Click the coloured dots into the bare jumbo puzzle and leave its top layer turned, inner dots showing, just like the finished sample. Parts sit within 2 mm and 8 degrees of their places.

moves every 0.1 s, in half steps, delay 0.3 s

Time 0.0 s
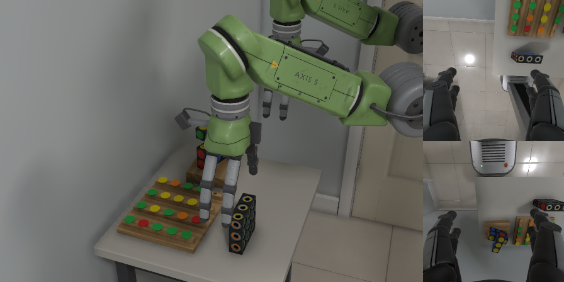C532 R538630506500600500466500406126t518426647i518574647m482574647r482426647e608595520 L506630420500600500534500594126t518574647i518426647m482426647r482574647e578593430

R502498501 L502498501
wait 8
R504500502 L504500502500502500500t500499500i500501500m500501500r500499500
R504502511500502500500 L500502509500514500500t500494500i500506500m500506500r500494500
R505502522500506500500 L496504518501530503500t500488500i500512500m500512500r500488500
R505504542500514500500 L490510535500554504500t500489500i500512500m500512500r500488500
R507508561500520500500 L485514548500578504500t500491500i500511500m500511500r500489500
R510512579500524500500 L479518559500592504500t500494500i500511500m500511500r500489500
R510514588500528500500 L477518564500598504500t500495500i500511500m500511500r500489500e482516511
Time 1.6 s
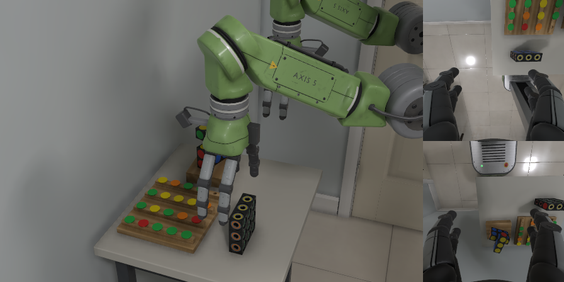C532 R538630508500600500464500407126t518426647i518574647m482574647r482426647e609595521 L505630422499600500543500590119t518568647i518433647m482433647r482567647e578594430

R510514593502530501500 L477518569497600505500t500495500i500511500m500511500r500489500e485504513
R512514594502530501500e503508508 L476518571497600505500t500493499i500511497m500511497r500489497e484502515
R512512594502528501500e501504516 L474516572499600506500t500492500i500511493m500511493r500489493e490500508
R510512593500528500500 L475518574499600506500t500491500i500512487m500512487r500488487
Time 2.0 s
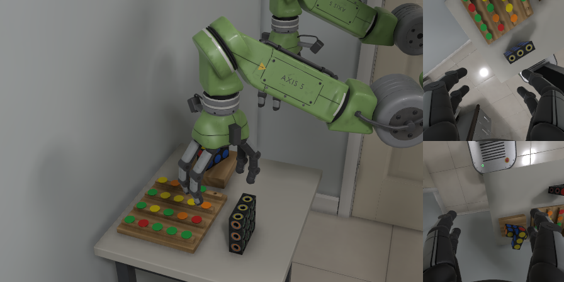C532 R539632523500600499449500414126t518426647i518574647m482574647r482426647e611597524 L500634433497600501588502548094t518557647i518447647m482447647r482553647e575599432

R510514593500530500500 L476518577497600507500t500491498i500512487m500512487r500488487
R511514591503530499500 L475518579495600506500t500491494i500511491m500511491r500489491
R509512590503528499500e491496520 L476516581494600508500t500492491i500511496m500511496r500489496
R509512586502526501500 L479516583494600508500t500490487
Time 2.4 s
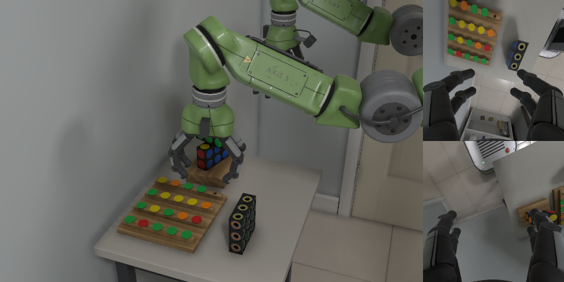C532 R540635543500600499432499427126t518426647i518574647m482574647r482426647e611599528 L494638448494600502597506478070t518548647i518462640m482462640r482538640e571599435

R509510572502524501500 L482516586496600509500t500489489i500505499m500505499r500495499
R508506559502518501500 L485514585494598508500t500491493
R506504540502512501500e494490513 L487516580494592508500t500493498
R504502524502508501500 L491514573494584508500t500495500
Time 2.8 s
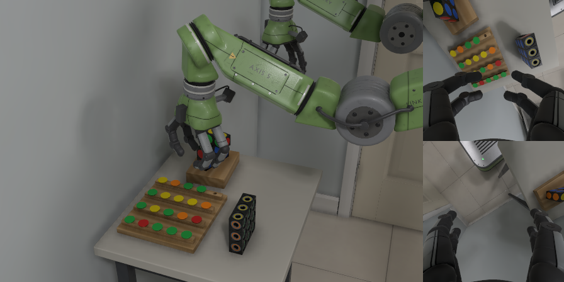C532 R541639561500600499418500442126t518426647i518574647m482574647r482426647e608599532 L488642465491600502558507419045t518536637i518475631m482475631r482525631e564604441

R505500509 L495512559495570506500t500505503i500504499m500504499r500496499
L499508546496554505500t500498500i500501500m500501500r500499500
L499504530498536504500i500499500m500499500r500501500
R501498498 L499502517498522504500
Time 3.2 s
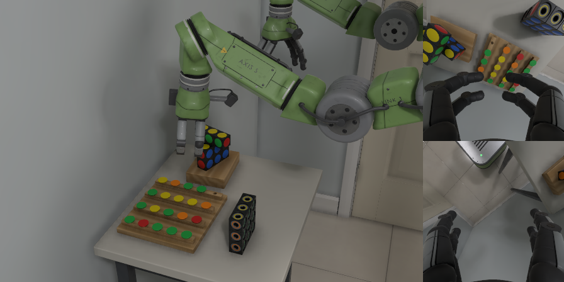C532 R542640571500600499413500451126t518426647i518574647m482574647r482426647e607598535 L485646483489599504495504400032t518525631i518477631m482477631r482523631e559606448

L501500507499512502500i500499500m500499500
hold
hold
hold
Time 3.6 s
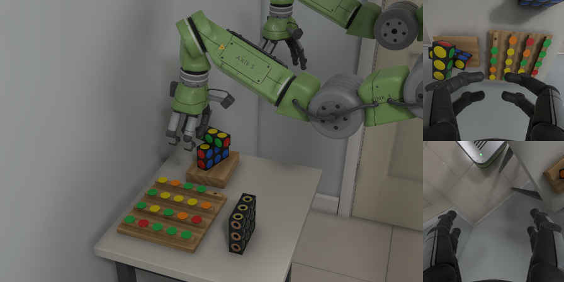C532 R542640571500600500413500451126t518426647i518574647m482574647r482426647e607599535 L484647490487599505466500406031t518524631i518477630m482477630r482523630e557607451

hold
hold
R503498497
L503498497
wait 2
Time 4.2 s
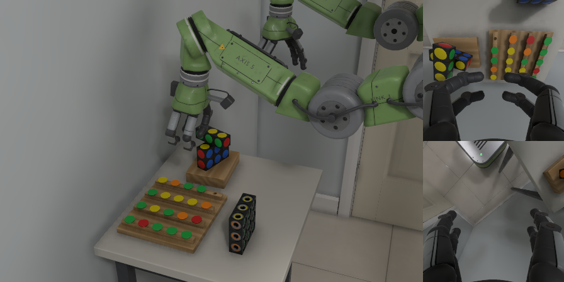C532 R542640571500600500413500451126t518426647i518574647m482574647r482426647e607598535 L484647490487599505464500407030t518523631i518477630m482477630r482523630e557607451

hold
B501504500
B505515500
B510529500
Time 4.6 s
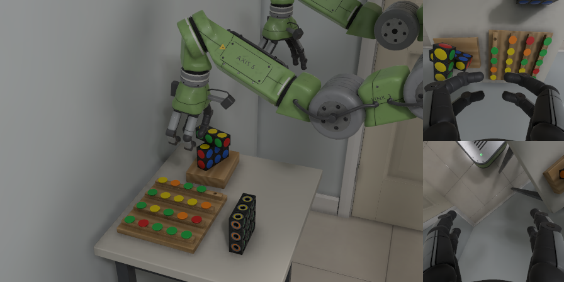C532 R542640571500600500413500451126t518426647i518574647m482574647r482426647e607598535 L484647490487599505464500407030t518523631i518477630m482477630r482523630e557607451

B512536500
B511533501
B507519501
hold
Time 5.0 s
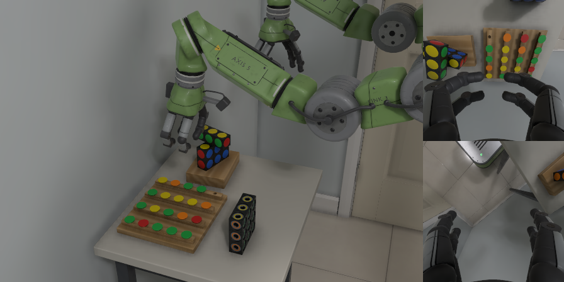C532 R538640566499600499413499451126t518426647i518574647m482574647r482426647e603598530 L480647485487599504464499407030t518523631i518477630m482477630r482523630e553607447

hold
L516490518
hold
hold
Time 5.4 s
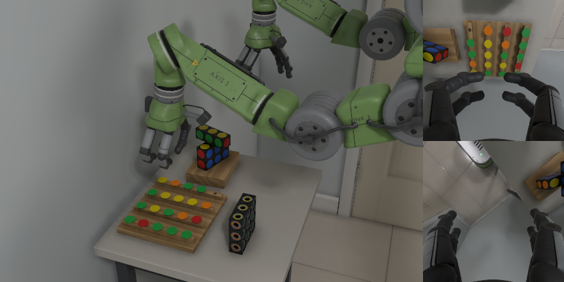C532 R531640557500600501413501451126t518426647i518574647m482574647r482426647e597598522 L473648476488599506464501407030t518523631i518477630m482477630r482523630e547607439

hold
hold
hold
hold
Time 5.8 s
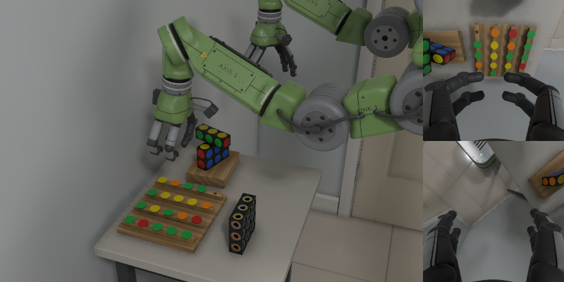C532 R533640560500600500413500451126t518426647i518574647m482574647r482426647e598598523 L475647479487599505464500407030t518523631i518477630m482477630r482523630e548607440

hold
L504490502
L501484498
L504492495
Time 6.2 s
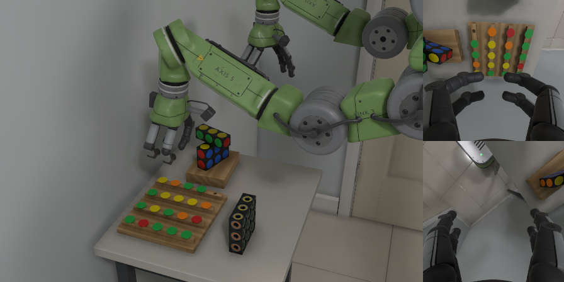C532 R533640559500600500413500451126t518426647i518574647m482574647r482426647e598598523 L474647478487599505464500407030t518523631i518477630m482477630r482523630e547607439

L509510495
L515538496
L519562498500502500500
L521580497
